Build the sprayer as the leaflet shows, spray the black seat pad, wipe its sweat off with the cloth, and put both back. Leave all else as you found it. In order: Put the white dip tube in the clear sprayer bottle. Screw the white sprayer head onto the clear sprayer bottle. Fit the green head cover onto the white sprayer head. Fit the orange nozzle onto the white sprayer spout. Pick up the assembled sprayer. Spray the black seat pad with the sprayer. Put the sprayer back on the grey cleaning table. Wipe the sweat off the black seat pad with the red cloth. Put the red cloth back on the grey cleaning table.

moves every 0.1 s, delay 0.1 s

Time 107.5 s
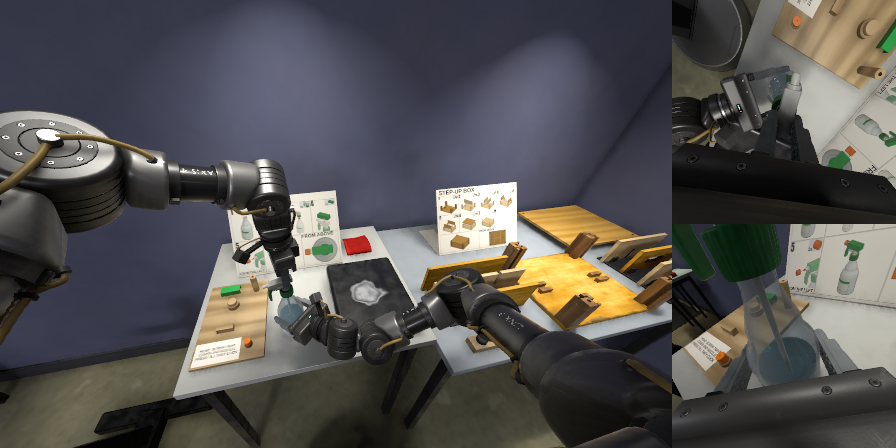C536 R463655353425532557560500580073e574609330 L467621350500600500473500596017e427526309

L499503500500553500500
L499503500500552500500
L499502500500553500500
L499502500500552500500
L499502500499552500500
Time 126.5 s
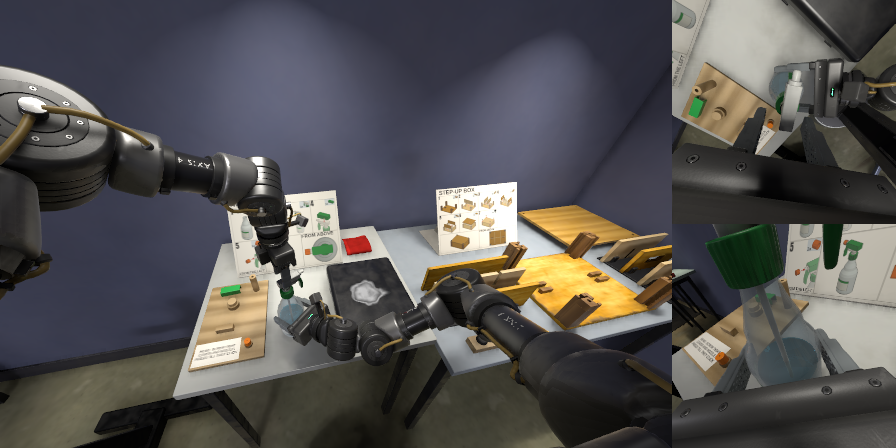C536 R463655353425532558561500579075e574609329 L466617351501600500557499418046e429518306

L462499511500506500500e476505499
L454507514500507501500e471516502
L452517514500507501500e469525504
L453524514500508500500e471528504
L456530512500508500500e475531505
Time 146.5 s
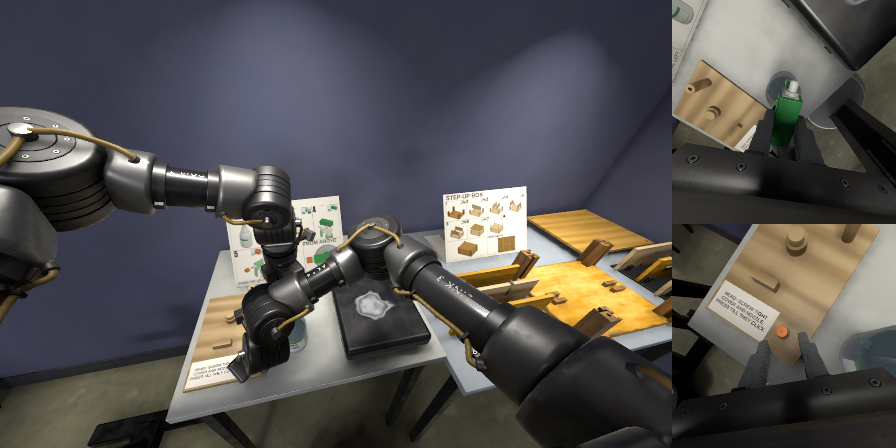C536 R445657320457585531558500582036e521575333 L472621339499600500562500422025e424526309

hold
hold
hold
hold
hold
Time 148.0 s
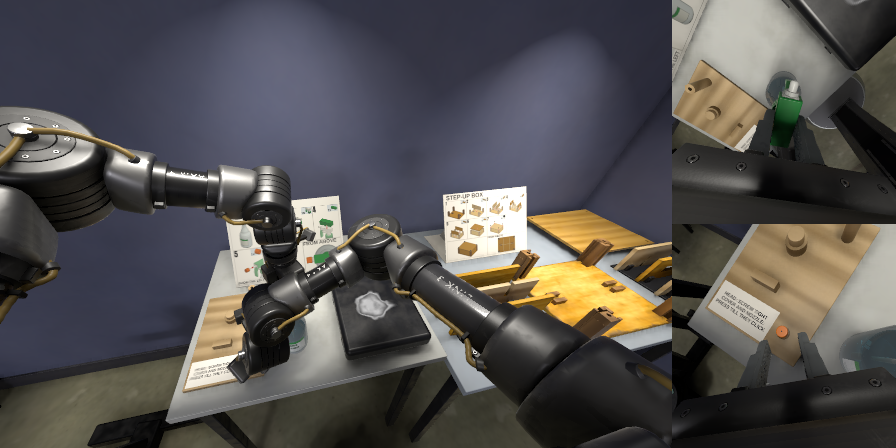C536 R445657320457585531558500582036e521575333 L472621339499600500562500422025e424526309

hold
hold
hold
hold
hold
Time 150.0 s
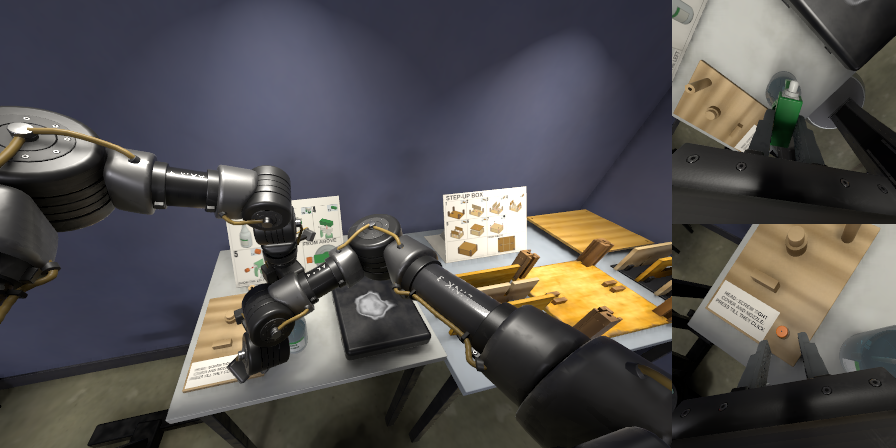C536 R445657320457585531558500582036e521575333 L472621339499600500562500422025e424526309

hold
hold
hold
hold
hold
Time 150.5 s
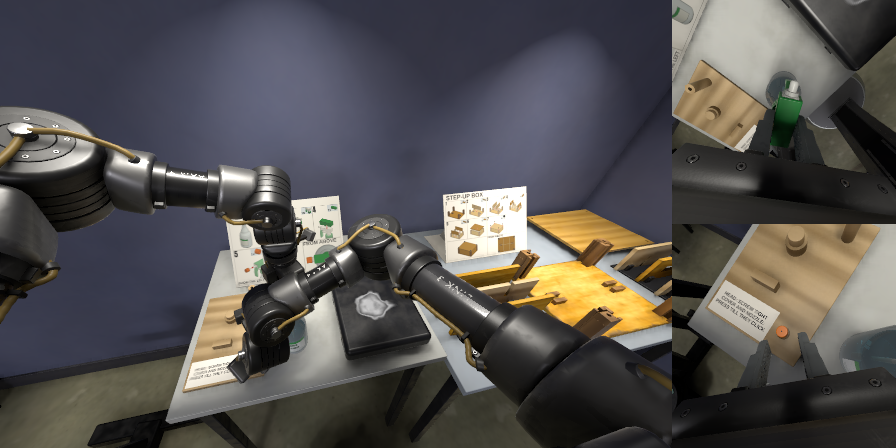C536 R445657320457585531558500582036e521575333 L472621339499600500562500422025e424526309

hold
hold
hold
hold
hold
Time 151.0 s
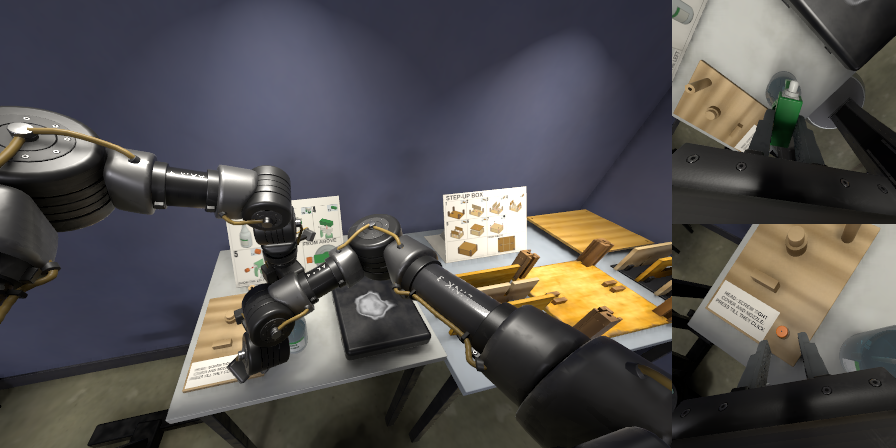C536 R445657320457585531558500582036e521575333 L472621339499600500562500422025e424526309

hold
hold
hold
hold
hold
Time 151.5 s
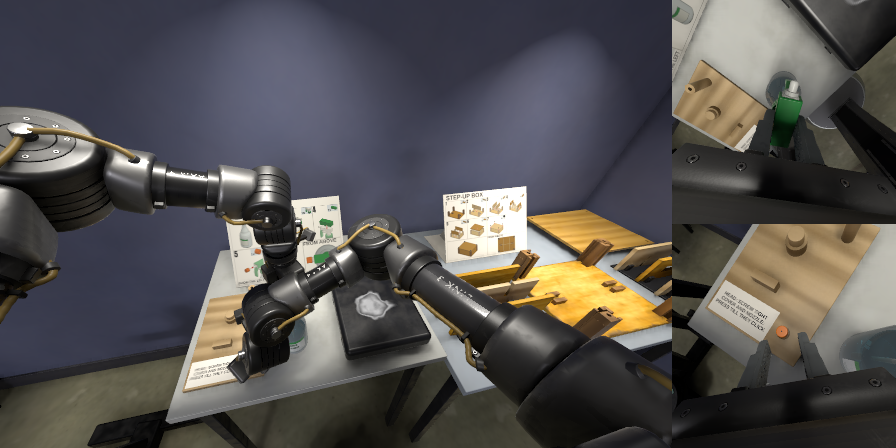C536 R445657320457585531558500582036e521575333 L472621339499600500562500422025e424526309

hold
hold
hold
hold
hold
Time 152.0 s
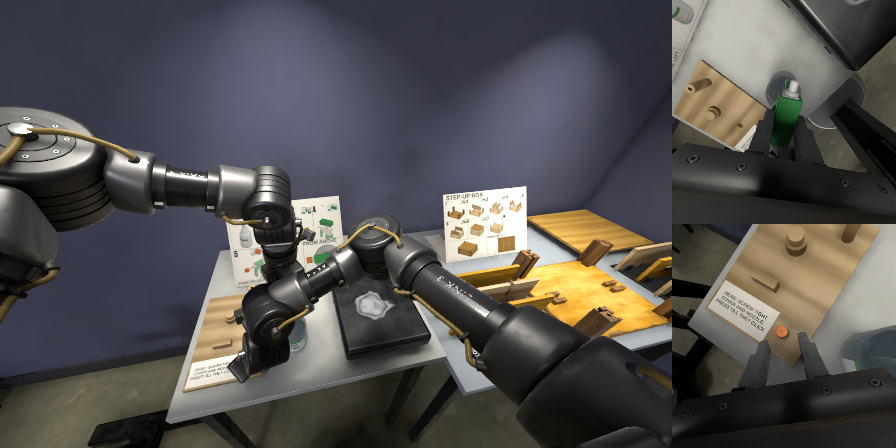C536 R445657320457585531558500582036e521575333 L472621339499600500562500422025e424526309

hold
hold
hold
hold
hold
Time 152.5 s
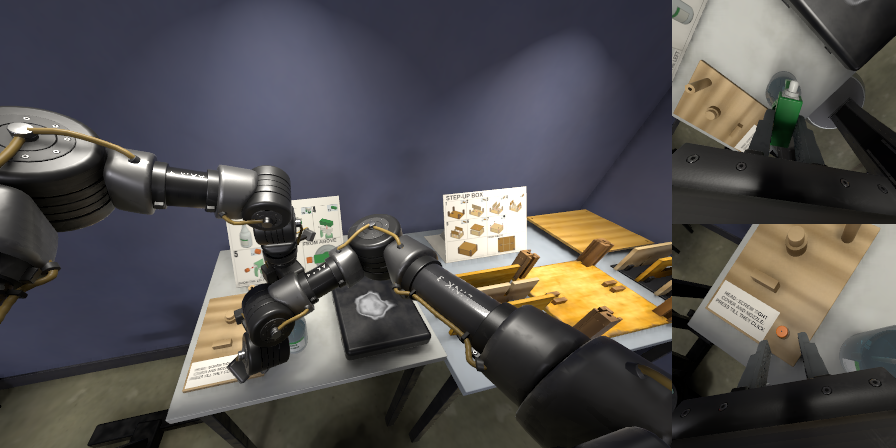C536 R445657320457585531558500582036e521575333 L472621339499600500562500422025e424526309

hold
hold
hold
hold
hold
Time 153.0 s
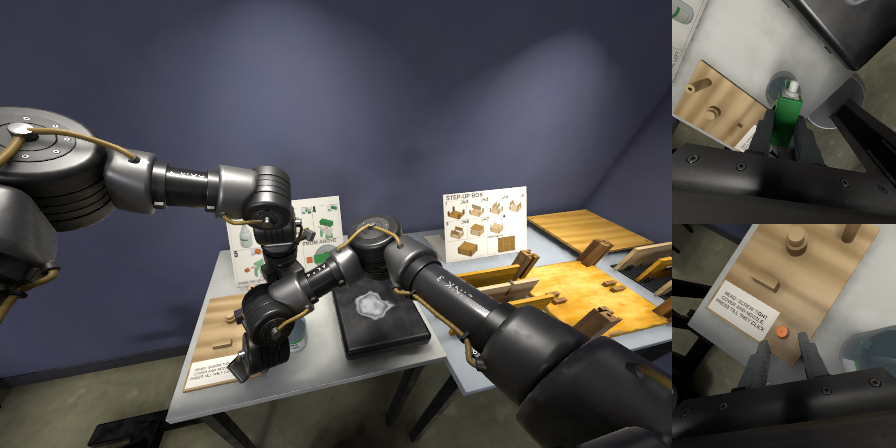C536 R445657320457585531558500582036e521575333 L472621339499600500562500422025e424526309

hold
hold
hold
hold
hold
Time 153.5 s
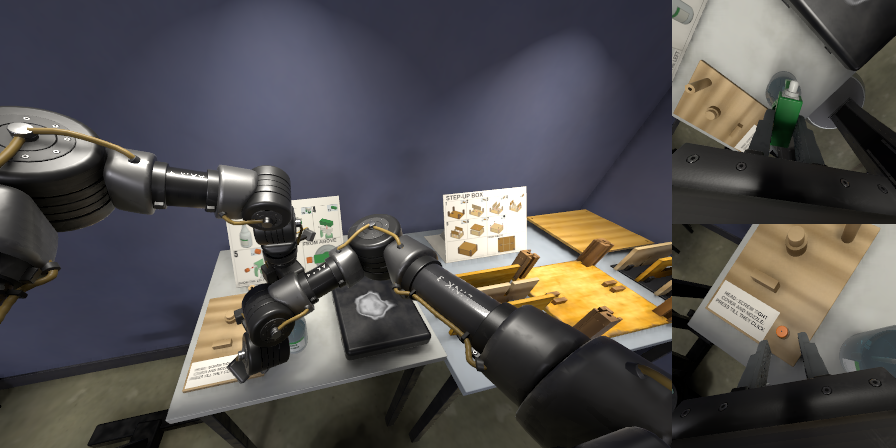C536 R445657320457585531558500582036e521575333 L472621339499600500562500422025e424526309

hold
hold
hold
hold
hold
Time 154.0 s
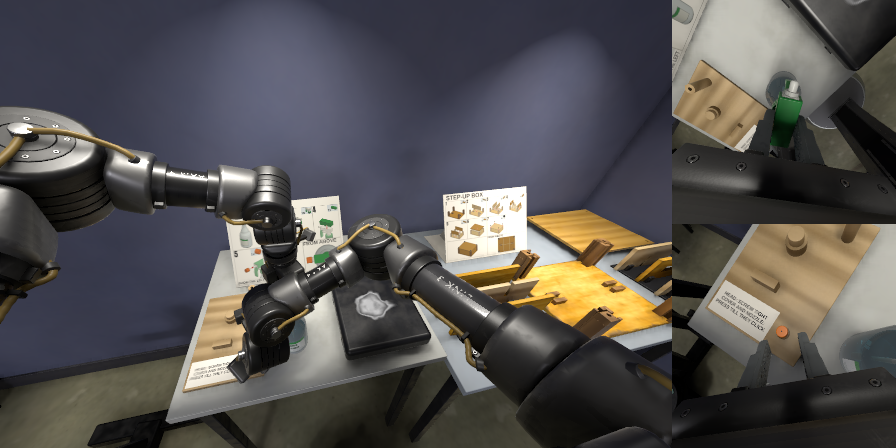C536 R445657320457585531558500582036e521575333 L472621339499600500562500422025e424526309

hold
hold
hold
hold
hold
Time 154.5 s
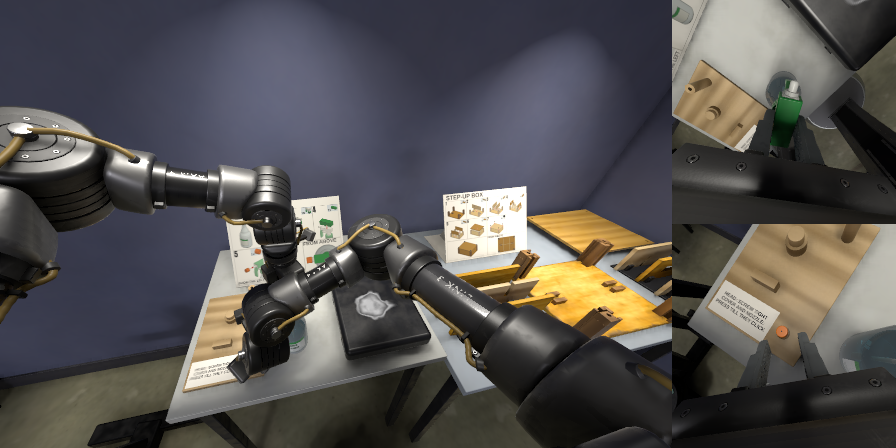C536 R445657320457585531558500582036e521575333 L472621339499600500562500422025e424526309

hold
hold
hold
hold
Re498495500
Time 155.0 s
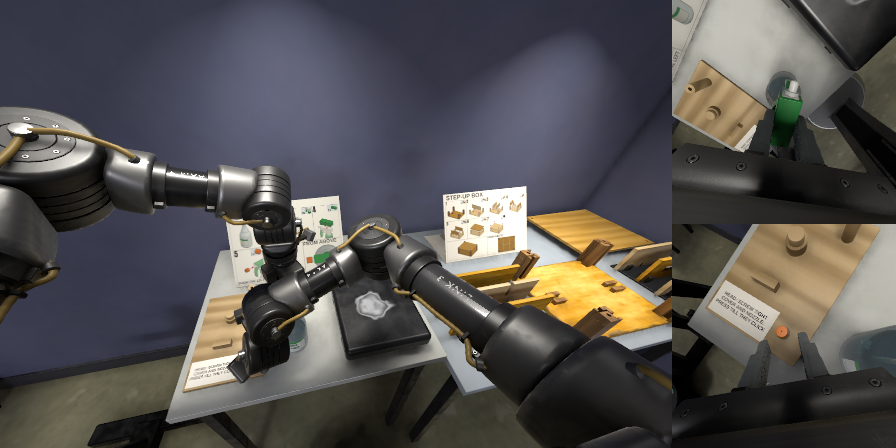C536 R445657320457585531558500582036e521575333 L472621339499600500562500422025e424526309

Re495487500
Re492483498
R499502500500500500497e492485498
R497504501e495494499
R497505501e494494498
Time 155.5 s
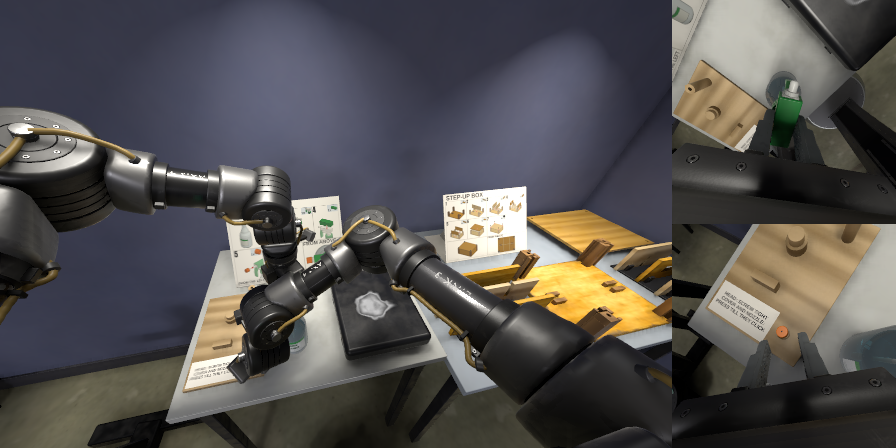C536 R444657320457585531558500582036e518569333 L472621339499600500562500422025e424527309

R498503500e488483495
Re481469492
Re479466488
Re479466485
R500502501500500500496e481476486
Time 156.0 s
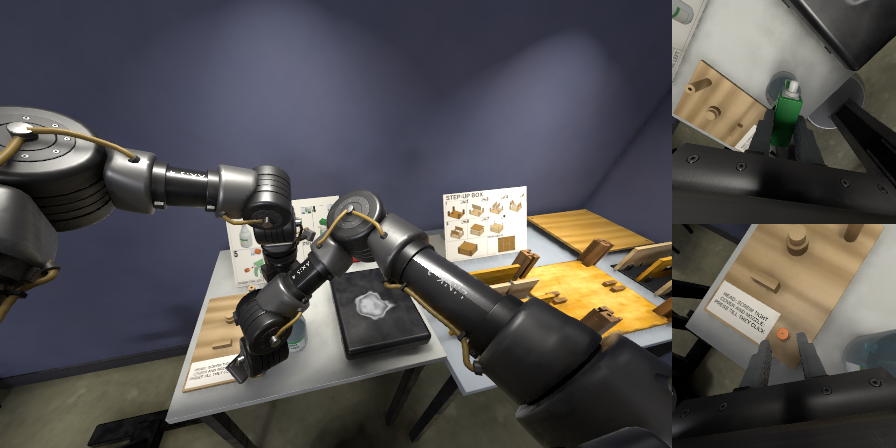C536 R443658320457585531558500582033e509555328 L472620339499600500562500422025e424526309

R496508503e487493490
R492514504e492508494
R491516504
R492514505
R494510504e495508497
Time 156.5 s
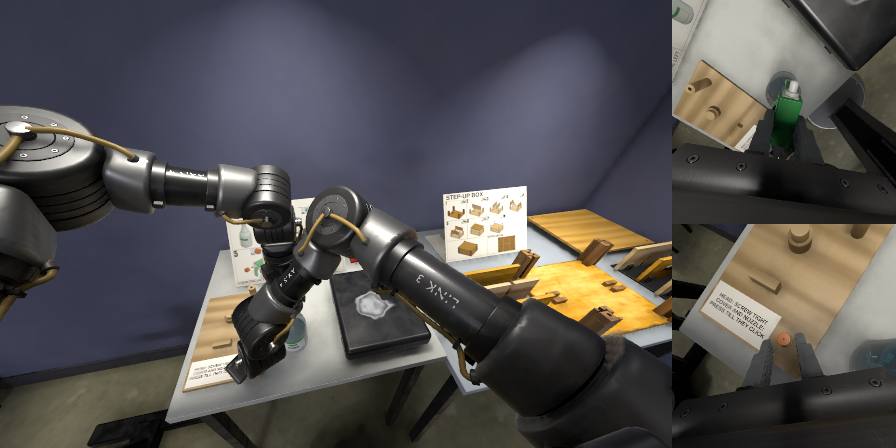C536 R440663322457585531558500582029e505557324 L472620339499600500562500422025e424526308

R497506502e493501496
R499502501
hold
hold
R500500500500500500471
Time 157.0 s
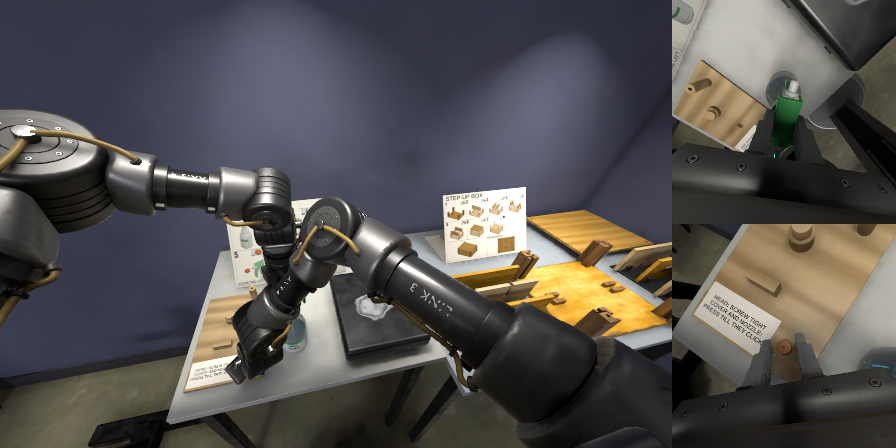C536 R439667323457585531558500582029e503559323 L472621339500600500562500422025e424527309

hold
hold
hold
hold
hold
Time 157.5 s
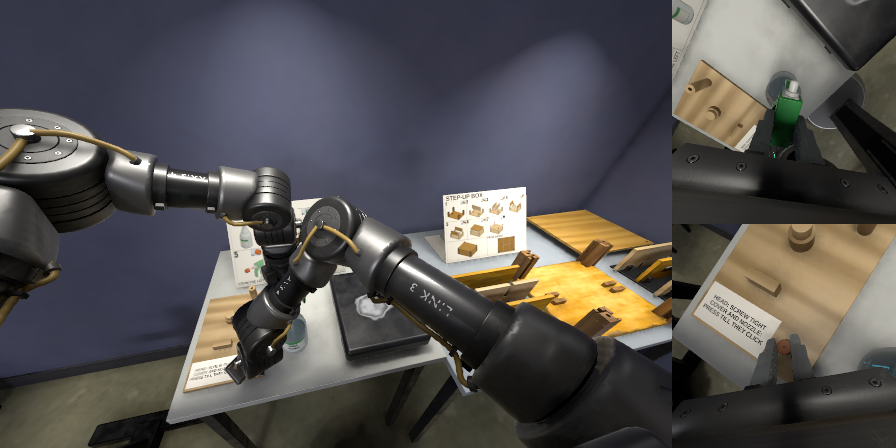C536 R439667323457585531558500582017e503559323 L472621339500600500562500422025e424527309

hold
hold
R500493499e506500504
R500487499e510500508
R503487498499500501500e512499510
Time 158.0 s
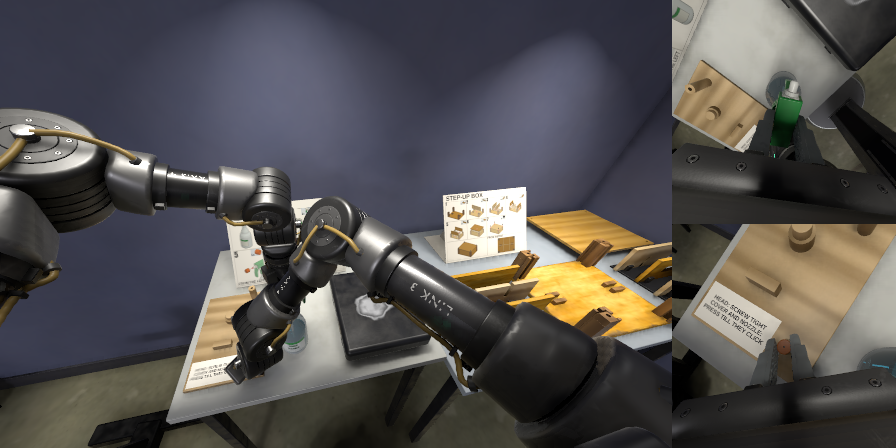C536 R439665322457585531558500582017e505558325 L472620339500600500562500422025e424526309

R505489494e512501509
R511490485497500503500e519506514
R517488476495500505500e528512520
R524487469493500508500e539521522
R528487467492501510500e541521523
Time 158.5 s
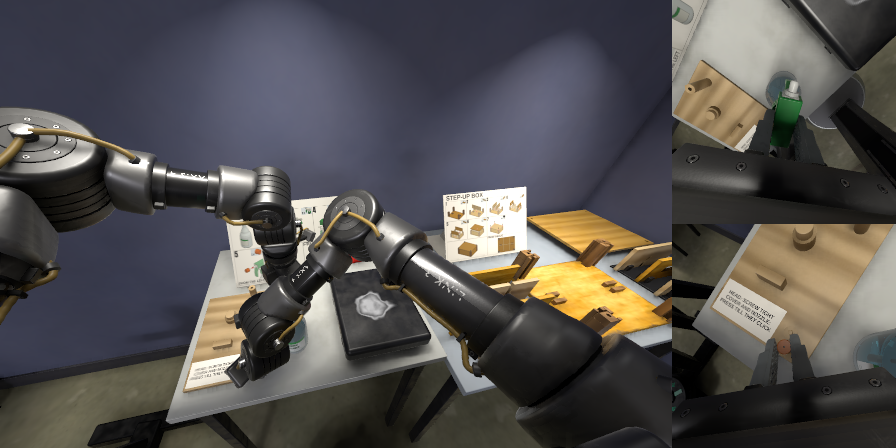C536 R445658315452584526557507582017e518562333 L472621339500600500562500422025e424526309

R533487473489501512500
R536486483487500514500
R539485497485500517500
R541483509483501520500
R543481517482501521500
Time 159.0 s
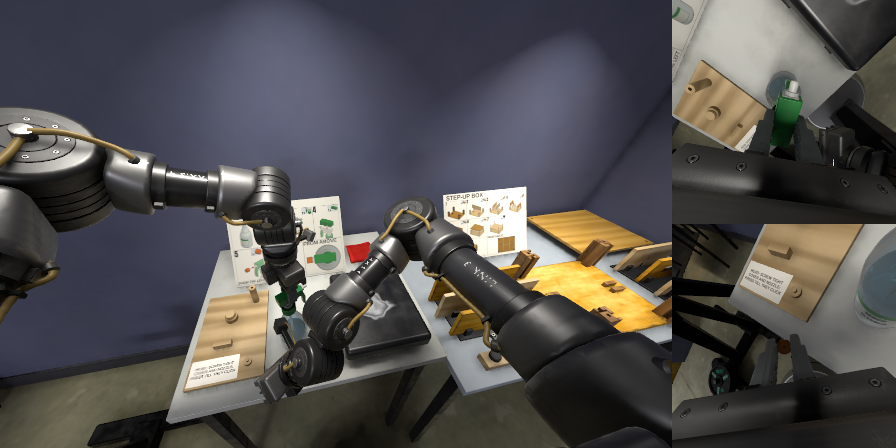C536 R463651306433574510553538576017e559575343 L472621339500600500562500422025e424526309

R544479521481501522500
R543479523481501523500e601516474
R542479524482501523500e584508470
R541478525482501523500e567505469
R538478526482501522500
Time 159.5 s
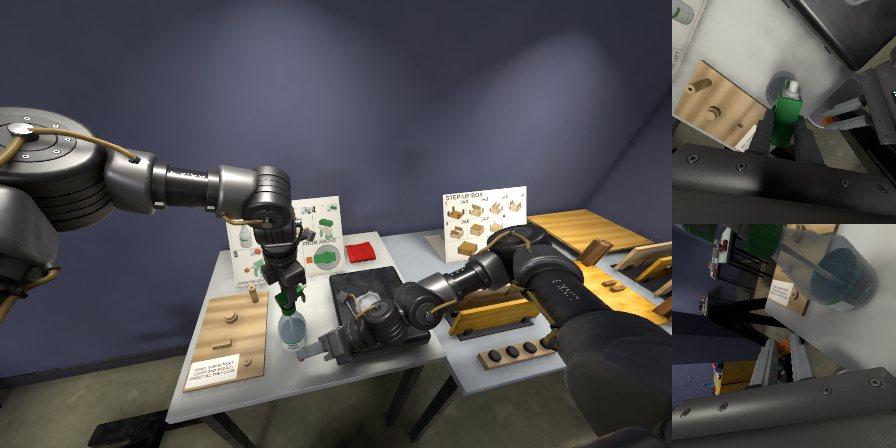C536 R485640317410543492532577555017e606583330 L472621339499600500562500422025e424526309

R528477530483500520500
R517476534484500519500
R502475539486501517500
R491475542487501516500
R485476541488501514500
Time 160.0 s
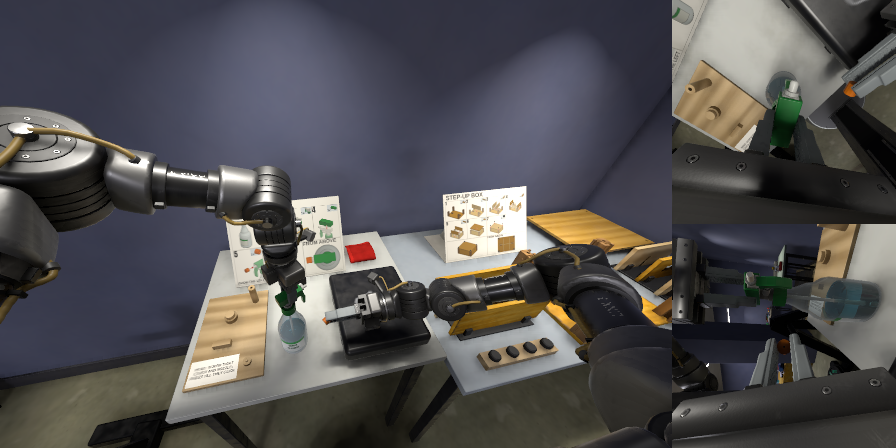C536 R494628335401507486502595530017e613588325 L472621339499600500562501422025e424526309

R486480534490501511500
R490485525493501508500
R493490516496501505500
R496495508498500503500
Re497499502
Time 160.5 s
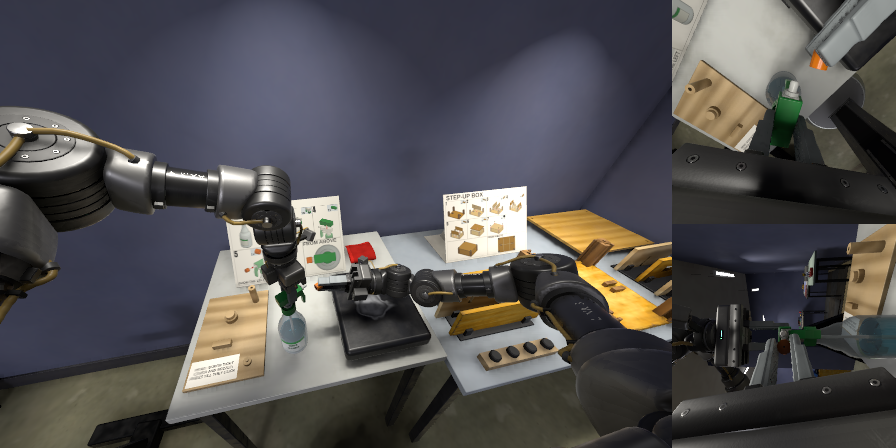C536 R489619348401489487487598517017e606594326 L472621339499600500562500422025e424526309

hold
hold
hold
R499500500
R498500500
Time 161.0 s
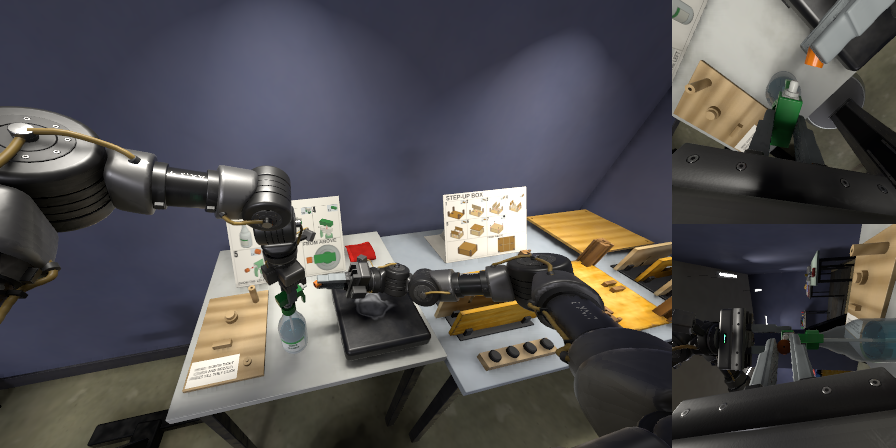C536 R488619349402489487487598516017e606593327 L472621339499600500562500422025e424526309

R496499501500501500500
R495499501
R495498501
R495499502
R495499502
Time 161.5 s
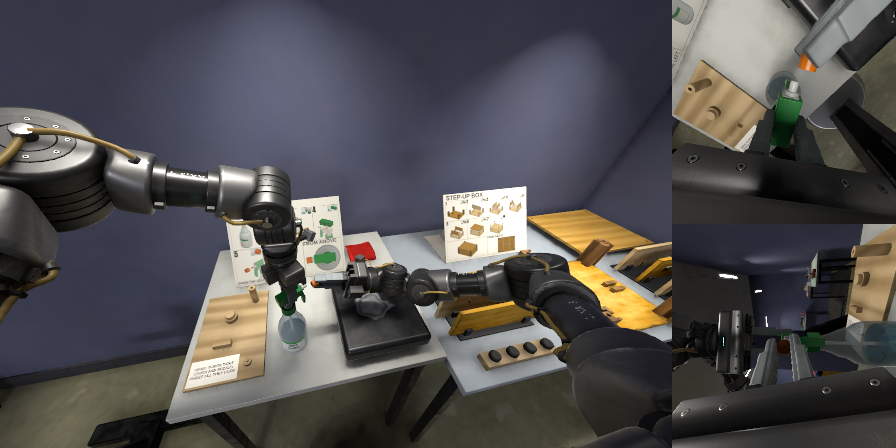C536 R486619349401489487487598516017e604593328 L472621339499600500562500422025e424526309

R495499501
R495499499
R495499498
R495499497
R495500496
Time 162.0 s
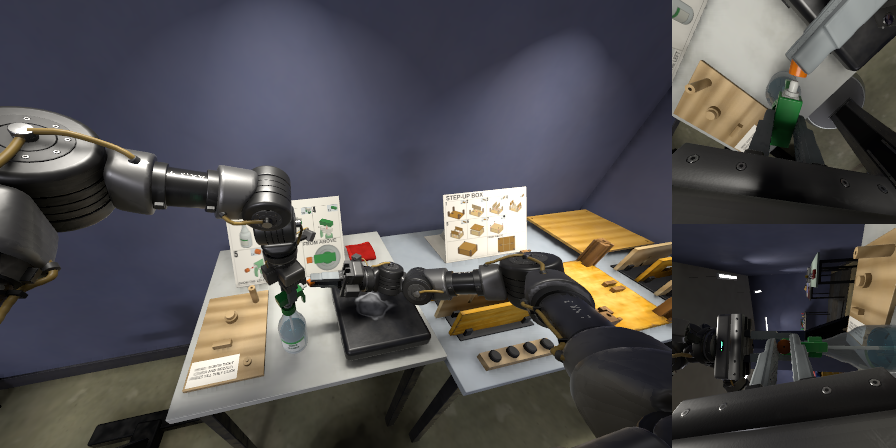C536 R484619349401489488487598516017e602594328 L472621339499600500562500422025e424526309

R496500496
R496500496
R496499496
R496499496500500500500
R500500500 L500500500
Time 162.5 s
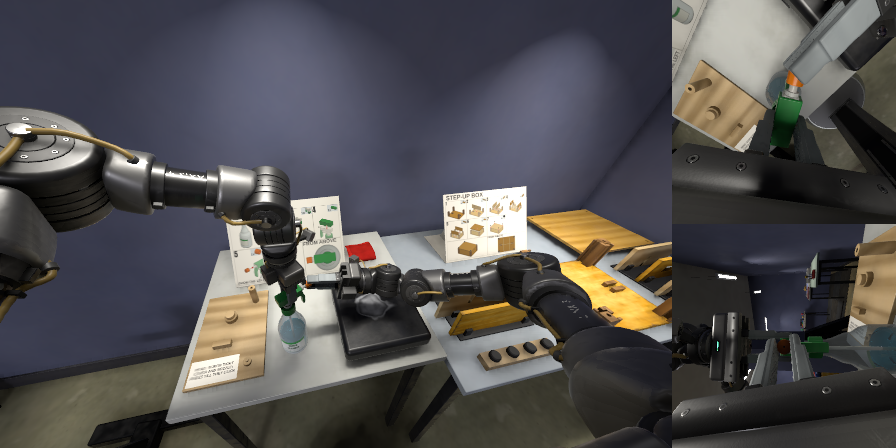C536 R482619348401489488487598517017e602594328 L472621339500600500562500422025e423526308

hold
hold
R501499500
hold
hold
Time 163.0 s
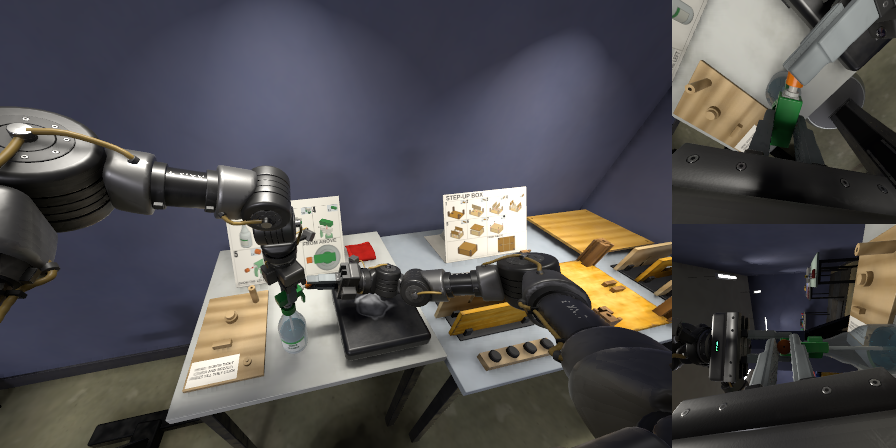C536 R482619348401489488487598516017e602594328 L472621339500600500562500422025e424526309

R499499499
R498499498 L501500500
R497499497 L502500501
R495499495
R493499494 L503500502
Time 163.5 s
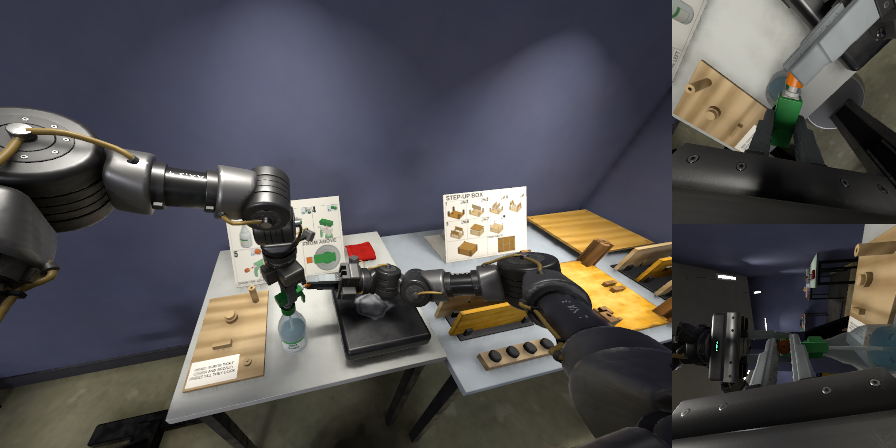C536 R482619348401489489488598517017e602594328 L472621339499600500562500422025e424526309

R492499493 L504500503
R491499492 L506500504
R490499491 L507500504
R489498490 L507500504
R489498490 L507500505
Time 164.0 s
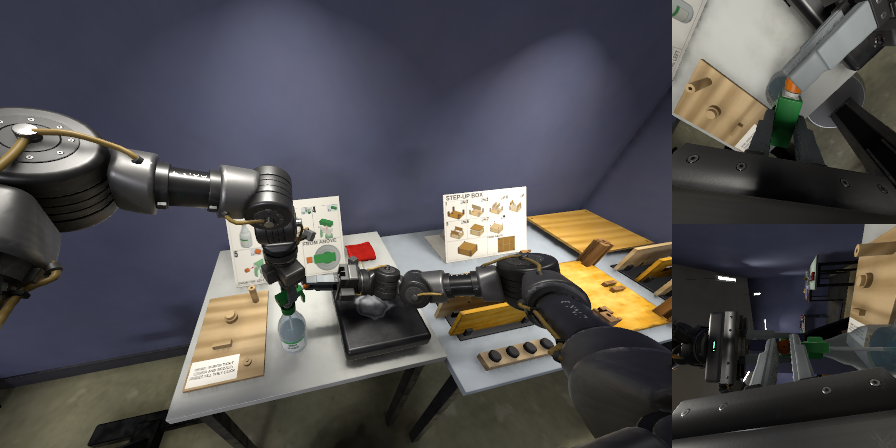C536 R481619347401490490488598517017e601595329 L472621339498600499562500422025e425527309

hold
hold
hold
R491498491 L507500504
R493498493 L506500503
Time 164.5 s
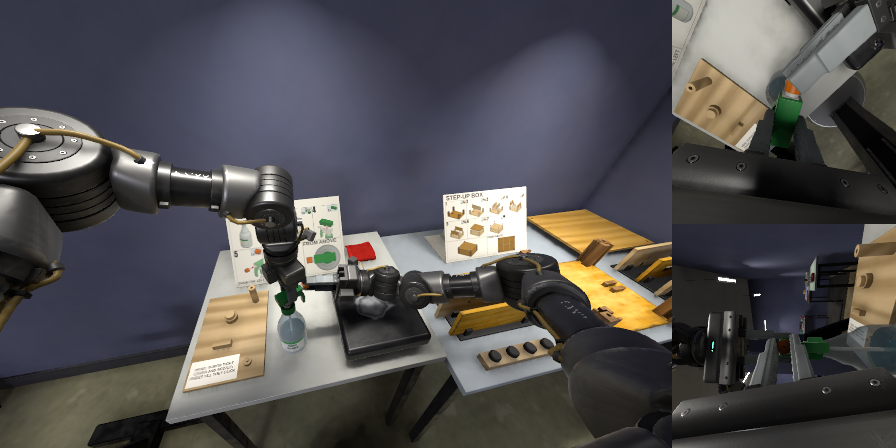C536 R480619347401490490488598517017e601595328 L472621339498600499562500422025e425527309

R496498495 L504500502
R498498497 L502500501
R500498499 L501500500
R501498500 L499499499
L499499499
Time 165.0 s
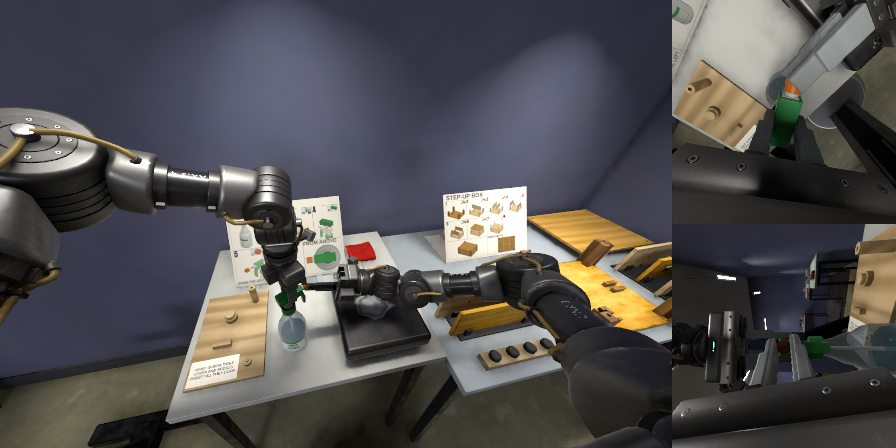C536 R481619347401490488488598517017e601594328 L472621339500600500562500422025e424527308

R501499501
L499500499
hold
hold
R501499500
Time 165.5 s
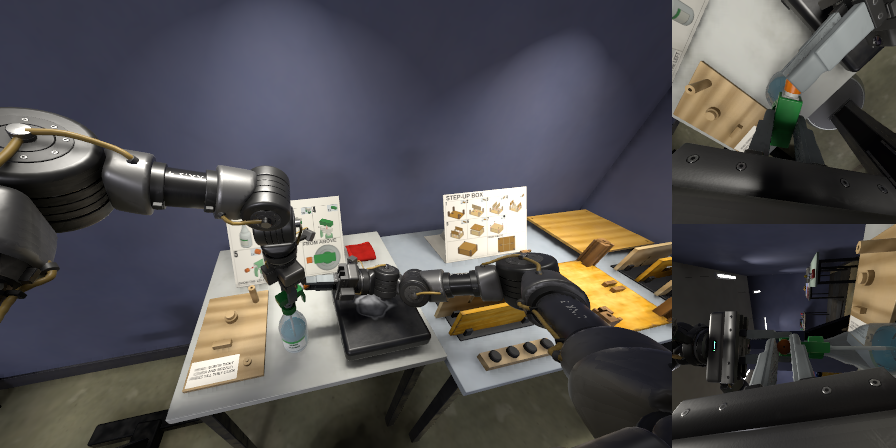C536 R481619347401489488488598517017e601594329 L472621339500600500562500422025e423527308

hold
hold
hold
hold
hold
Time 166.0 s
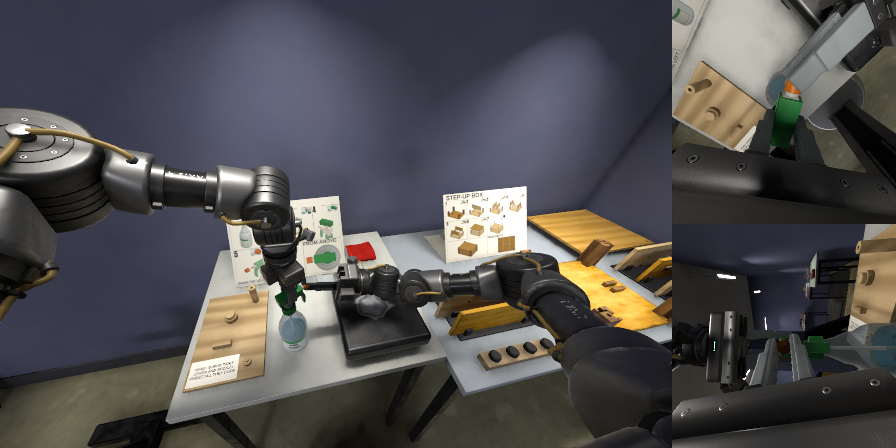C536 R481619347401490488488598517017e601594329 L472621339500600500562500422025e423527308

hold
hold
hold
hold
hold
